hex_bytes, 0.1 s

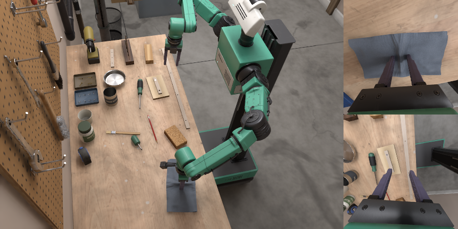R 34 1082 1131, -7 100 0, 100 7 -2, 50. L 84 1240 551, 0 100 0, -1 0 100, 33. Camera 2134, 3 80 60, 100 -3 0

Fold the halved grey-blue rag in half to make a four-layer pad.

8008008008008008006128008008008018017F7A60
